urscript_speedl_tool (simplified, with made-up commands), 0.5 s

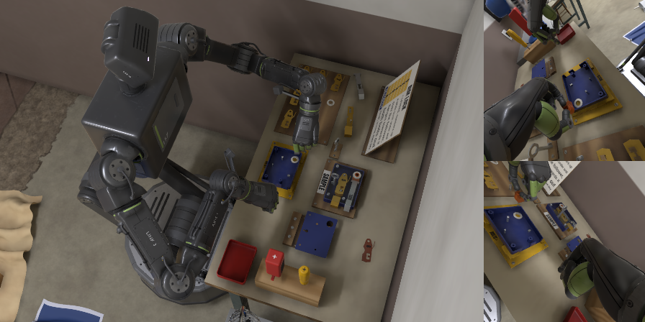R -53 1664 740, -1 100 0, 100 1 8, 0, tips 21 44 80, 18 47 124, 6 44 74, -10 40 66, -22 39 60. L 62 1686 941, 1 100 1, 24 -1 97, 2, tips 18 -33 107, 18 -56 109, 6 -44 63, -10 -42 56, -22 -42 51. Base. Camera 1755, -6 88 47, 100 7 0

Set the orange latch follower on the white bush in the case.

right: speedl(in_tool([-0.001, 0.000, 0.000, 0.00, 0.00, 0.00]), a=5)
right: rq_move(255)
right: set_thumb([0.000, 0.000, 0.000])
right: set_index([0.000, 0.000, 0.000])
right: set_middle([0.000, 0.000, 0.000])
right: set_ring([0.000, 0.000, 0.000])
right: set_little([0.000, 0.000, 0.000])
left: speedl(in_tool([0.017, -0.046, 0.062, 0.01, 0.01, 0.19]), a=5)
left: rq_move(254)
left: set_thumb([-0.002, 0.000, 0.000])
left: set_index([0.000, 0.000, 0.000])
left: set_middle([0.000, 0.000, 0.000])
left: set_ring([0.001, -0.003, -0.002])
left: set_little([0.000, 0.000, 0.000])
set_base([0.000, 0.000, 0.000])
